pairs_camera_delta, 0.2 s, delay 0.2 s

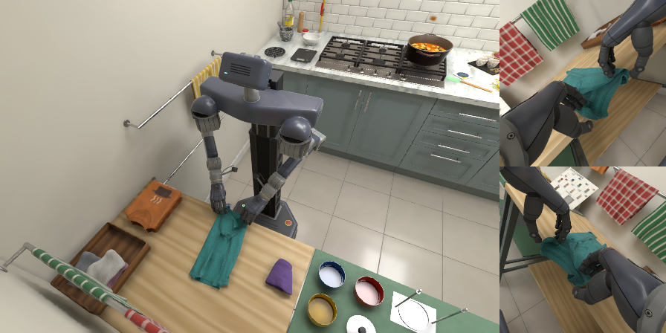R -129 216 1294, 15 87 48, 8 47 -88, 35, tips 15 22 125, 21 73 125, 4 72 126, -13 73 121, -28 74 109. L -10 251 1253, -24 77 59, 71 -28 65, 35, tips 15 -22 125, 21 -72 126, 4 -72 126, -12 -73 121, -27 -75 109. Base. Camera 1899, -6 -66 -75

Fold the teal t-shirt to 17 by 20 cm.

R: position x=+1 y=+3 z=-5 grip=-16 thumb thumb_x=+0 thumb_y=+9 thumb_z=+0 index index_x=+0 index_y=-6 index_z=+0 middle middle_x=+0 middle_y=-9 middle_z=+0 ring ring_x=+0 ring_y=-6 ring_z=+0 little little_x=+0 little_y=-8 little_z=+0 | L: position x=-4 y=+1 z=-3 grip=-17 thumb thumb_x=+0 thumb_y=-9 thumb_z=+0 index index_x=+0 index_y=+10 index_z=+0 middle middle_x=+0 middle_y=+10 middle_z=+0 ring ring_x=+0 ring_y=+7 ring_z=+0 little little_x=+0 little_y=+7 little_z=+0 | base forward=+0 left=+0 turn_left=+0.0
